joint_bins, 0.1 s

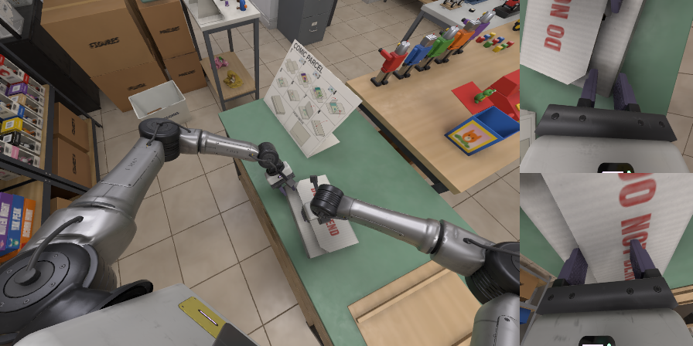R joints 83 22 -116 106 -110 69 44, 440 -68 888, 7 -7 -100, 73 -68 10, 69. L joints 64 37 -93 95 -79 46 -85, 475 62 886, -12 -64 -76, -80 51 -31, 28. Torso joints 403. Base. Camera 212 32 1530, 37 22 -90, 52 -86 0

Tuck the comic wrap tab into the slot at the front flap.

128 129 128 127 128 127 126 185 128 128 128 128 128 128 128 75 128 128 128 128
